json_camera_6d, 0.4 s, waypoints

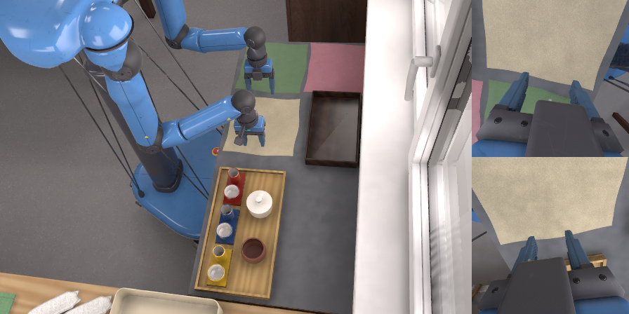R 62 -54 1715, 17 52 84, 97 5 -23, 51. L 92 -247 1817, 13 68 73, -98 -3 19, 74. Base. Camera 1479, -14 -52 -84
{"right": {"position": [0.062, -0.054, 1.715], "rotation": [0.165, -0.854, 0.493, 0.971, 0.053, -0.235], "gripper": 0.051}, "left": {"position": [0.092, -0.247, 1.817], "rotation": [-0.151, 0.737, -0.659, -0.981, -0.027, 0.194], "gripper": 0.074}, "base": [0.000, 0.000, 0.000]}

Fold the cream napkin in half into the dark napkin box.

{"right": {"position": [0.075, -0.050, 1.734], "rotation": [0.164, -0.853, 0.495, 0.975, 0.063, -0.213], "gripper": 0.051}, "left": {"position": [0.106, -0.225, 1.829], "rotation": [-0.157, 0.839, -0.521, -0.978, -0.057, 0.202], "gripper": 0.064}, "base": [0.000, 0.000, 0.000]}
